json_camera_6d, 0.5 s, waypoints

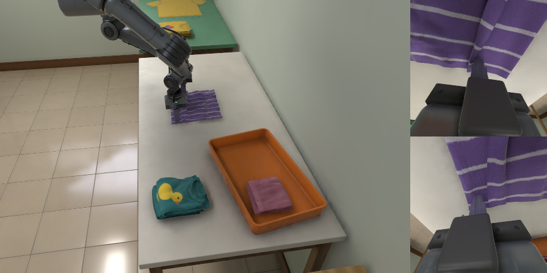R -135 -87 1564, 2 78 63, 99 -11 11, 0. L -115 -233 1744, 2 77 63, -99 11 -11, 0. Base. Camera 933, 0 -78 -63
{"right": {"position": [-0.135, -0.087, 1.564], "rotation": [-0.158, -0.620, 0.769, 0.987, -0.112, 0.113], "gripper": 0.000}, "left": {"position": [-0.115, -0.233, 1.744], "rotation": [0.158, 0.624, -0.765, -0.987, 0.114, -0.111], "gripper": 0.000}, "base": [0.000, 0.000, 0.000]}

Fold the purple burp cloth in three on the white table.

{"right": {"position": [-0.135, -0.086, 1.565], "rotation": [-0.158, -0.621, 0.768, 0.987, -0.113, 0.112], "gripper": 0.042}, "left": {"position": [-0.115, -0.231, 1.745], "rotation": [0.158, 0.623, -0.766, -0.987, 0.114, -0.111], "gripper": 0.038}, "base": [0.000, 0.001, 0.000]}
